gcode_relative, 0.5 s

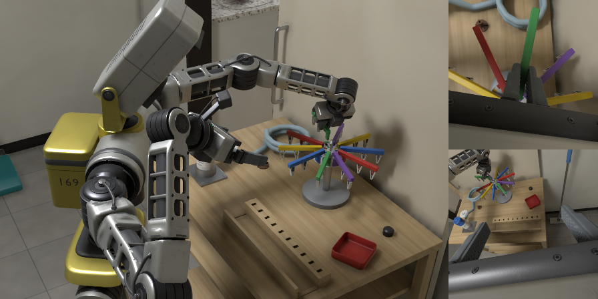R 320 -152 546, 58 60 -55, 70 -72 -5, 110. L 546 477 223, -17 50 -85, 95 33 0, 11. Base. Camera 368 -1201 1236, -6 83 -55, 100 8 1

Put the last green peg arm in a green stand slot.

T2 G91 G1 X-0.2 Y-0.1 Z-8.2 A-0.1 B0.1 C0.5 S0.0
